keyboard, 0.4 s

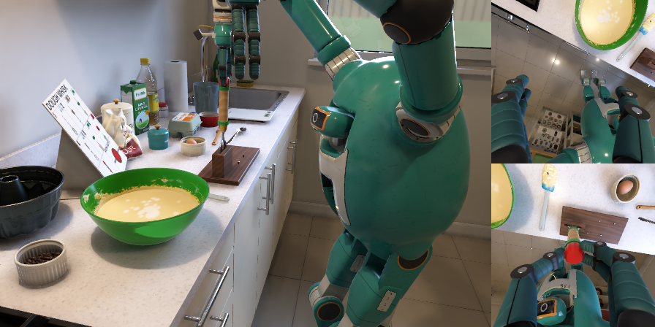R -56 200 1125, -1 100 1, 2 -1 100, 21, tips 0 -19 145, 12 18 146, -12 19 146. L -6 97 706, 0 100 -1, -15 1 99, 126, tips 0 75 145, 12 -74 147, -12 -74 147. Base. Camera 497, 1 37 93, 100 -2 0

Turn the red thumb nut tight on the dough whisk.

R> f1 q2 z4 thumb 0 -13 5 index 0 10 3 middle 0 12 3
